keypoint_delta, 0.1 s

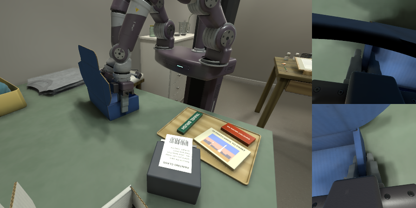R -291 354 683, -44 81 -38, -65 -1 76, 13. L -133 341 526, -4 99 -14, -65 8 75, 14. Base. Camera 379, 1 52 86, 100 -2 0

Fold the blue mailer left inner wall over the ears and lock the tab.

R501510502492498504500498494 L504505505490497476484496483
